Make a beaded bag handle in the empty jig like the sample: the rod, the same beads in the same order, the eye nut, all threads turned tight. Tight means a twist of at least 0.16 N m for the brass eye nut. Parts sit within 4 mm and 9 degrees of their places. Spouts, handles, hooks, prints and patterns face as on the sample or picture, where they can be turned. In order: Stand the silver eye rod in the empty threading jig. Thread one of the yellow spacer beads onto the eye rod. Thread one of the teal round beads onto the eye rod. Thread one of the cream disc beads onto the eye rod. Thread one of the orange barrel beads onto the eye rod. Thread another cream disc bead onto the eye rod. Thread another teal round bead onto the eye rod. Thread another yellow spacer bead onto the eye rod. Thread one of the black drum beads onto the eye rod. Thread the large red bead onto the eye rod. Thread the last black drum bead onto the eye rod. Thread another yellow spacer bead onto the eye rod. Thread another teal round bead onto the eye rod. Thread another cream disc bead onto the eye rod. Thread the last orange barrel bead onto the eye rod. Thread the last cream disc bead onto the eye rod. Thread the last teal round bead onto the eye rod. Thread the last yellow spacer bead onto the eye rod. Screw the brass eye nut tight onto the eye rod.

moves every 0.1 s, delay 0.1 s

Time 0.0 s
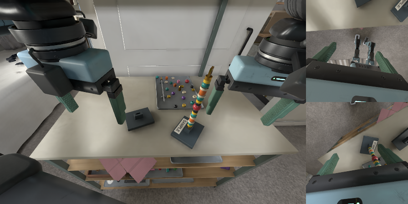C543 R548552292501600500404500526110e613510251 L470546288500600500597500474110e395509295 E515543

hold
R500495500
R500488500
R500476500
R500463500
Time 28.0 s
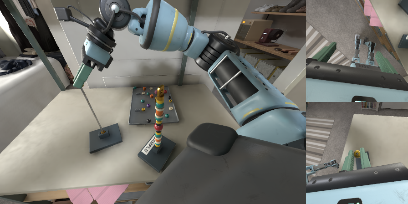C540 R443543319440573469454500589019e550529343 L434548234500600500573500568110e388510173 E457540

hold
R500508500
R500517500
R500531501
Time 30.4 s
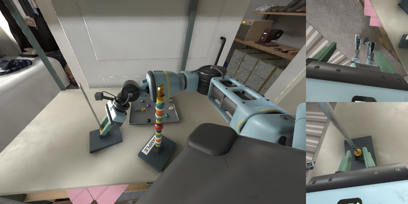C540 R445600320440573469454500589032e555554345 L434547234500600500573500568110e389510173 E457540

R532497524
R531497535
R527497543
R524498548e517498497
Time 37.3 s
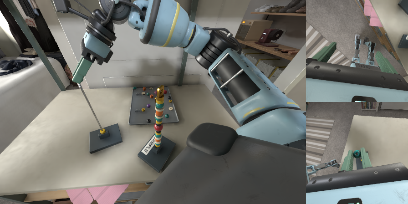C540 R443539319440573469454500589022e550527343 L434548234500600500573500568110e388510173 E457540

R499507499
R500512499
R500518500
R500530500
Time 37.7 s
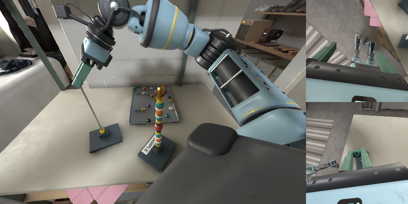C540 R443543319440573469454500589022e550528343 L434547234500600500573500568110e388510173 E457540

R500540500
R501548500
R501550500e508521503
R501552500e506520502
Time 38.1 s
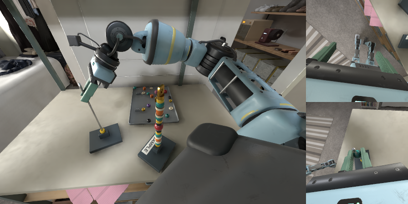C540 R443558319440573469454500589022e552536344 L434547234500600500573500568110e388510173 E457540

R501552500e503520501
R501553500e503522501
R500550500e500522500
R500543500e500519500
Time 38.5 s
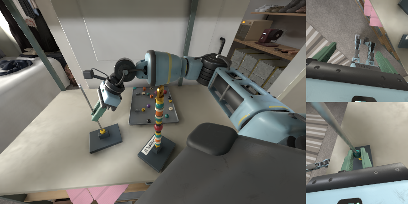C540 R443582319440573469454500589022e554545345 L434548234500600500573500568110e388510173 E457540

R500532500e501512500
R501524499
R500513500500500500513
R500506500
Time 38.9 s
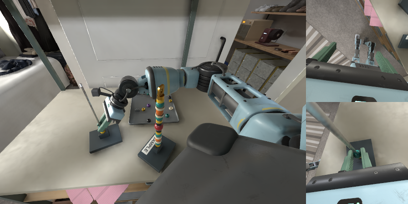C540 R443596319439573469454500589022e554551345 L434547234500600500573500568110e388510173 E457540

hold
hold
R500500500
hold
